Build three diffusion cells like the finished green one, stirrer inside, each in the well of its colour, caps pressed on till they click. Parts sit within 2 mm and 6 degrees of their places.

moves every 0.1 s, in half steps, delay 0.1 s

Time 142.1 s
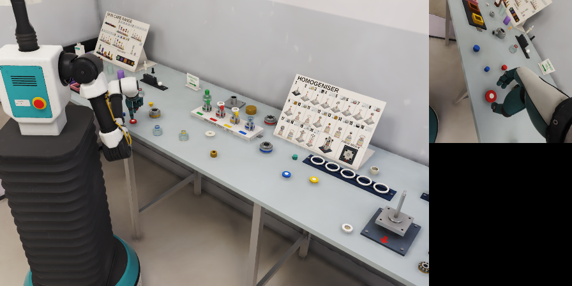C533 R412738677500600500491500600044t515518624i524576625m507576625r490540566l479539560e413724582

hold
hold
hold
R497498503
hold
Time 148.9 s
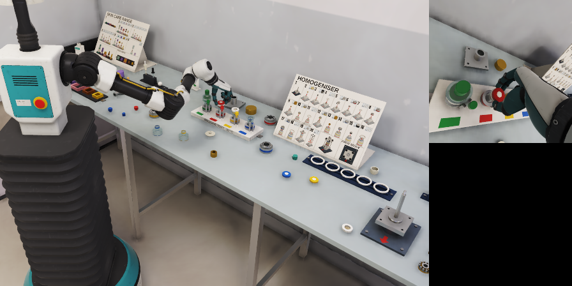C533 R519727691500600500590500543031t514522624i524568626m506569625r490541561l479540556e464686605

R498498499
hold
hold
Rt501502500i500499500
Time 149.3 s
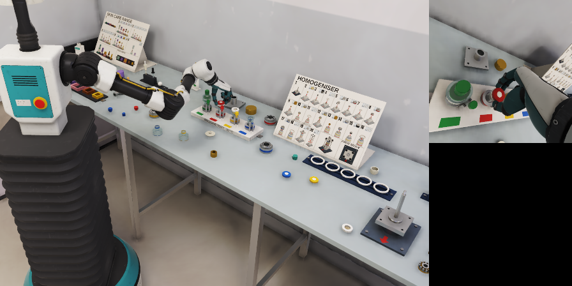C533 R519727691500600500590500543032t514522624i524568626m506569625r490541561l479540556e464686605

R498496499t500501500i500501500m500500501
R498494499t500498500i500502500m500502500
R498490499t500496500i500504500m500505500
R496472499t500489500i500513500m500511500r500500501l500500501
R493450501500498500500t501491500m500511500r500500502l500500502
R478424517501496498500
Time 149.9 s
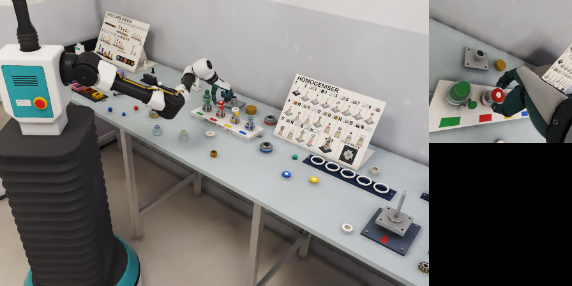C533 R519724691500600500590500543047t514515624i524577626m506577626r490541562l479540556e465685605

R458414539500492500500r500500502l500500502
R430434567500490500500r500500502
R405466587500486500500
R387496599500484500500r500499501l500499501
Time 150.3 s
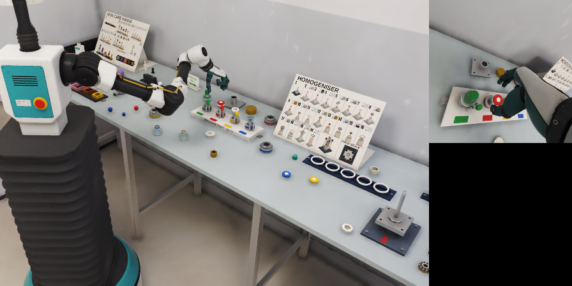C533 R508711701500600501587500549056t515511624i524582626m506582625r490541565l479540559e459688616

R386508596498484499500r500499501
R383514591498482499500
R379514585500482500500
R378514578500480500500
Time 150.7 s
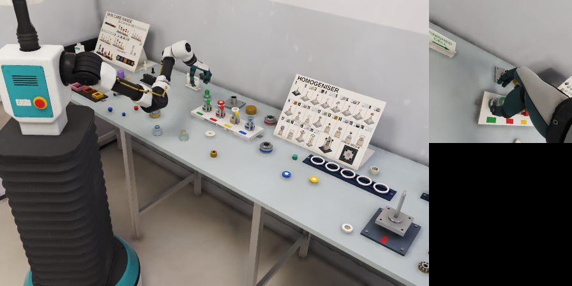C533 R489713717500600499582500557056t515511624i524582626m506582625r490540566l479539559e445694631

R377514575500480500500
R374514572500480500500
R372512567503482499500
R367514563503480499500
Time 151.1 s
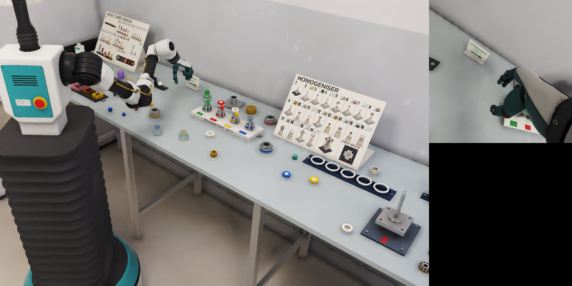C533 R466717732500600499574501567056t515511624i524582626m506582625r490540566l479539560e427698643

R366514558502480501500
R364514555500482500500
R363512550500484500500
R359514545500484500500
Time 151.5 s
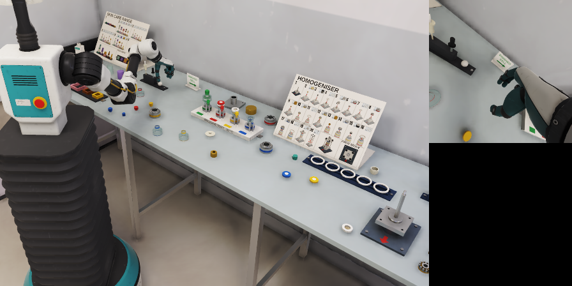C533 R441720744500600500566500575056t515511624i524582626m506582625r490540566l479539560e409698650

R361518541500486500500
R370528534500488500500
R390538527502490501500
R425546515
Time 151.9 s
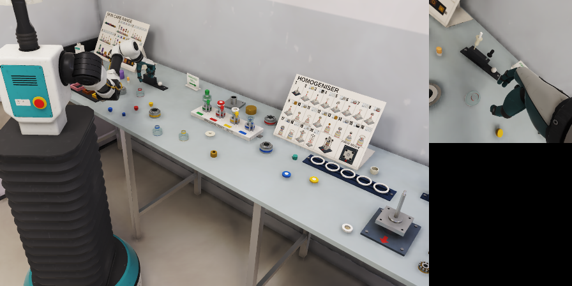C533 R416724751500600499559500581056t515511624i524582626m506582625r490540566l479539559e392695654

R458544507502496501500
R485528500
R494510498
hold
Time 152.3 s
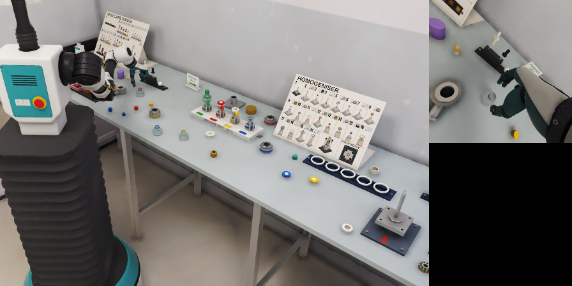C533 R408732753500600500557500582056t515511624i524582626m506582625r490540566l479539559e387696654

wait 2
R499496497
hold
R501496496
hold
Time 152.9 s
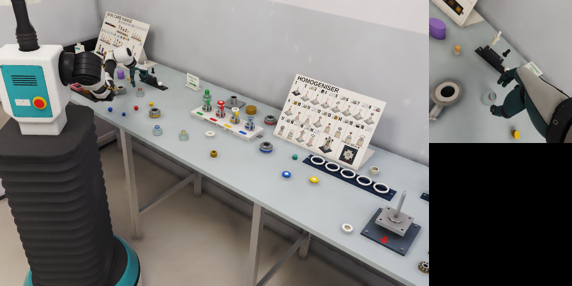C533 R408732753500600500557500583056t515511624i524582626m506582625r490540566l479539559e387696653

R500494496
hold
R499496497
hold
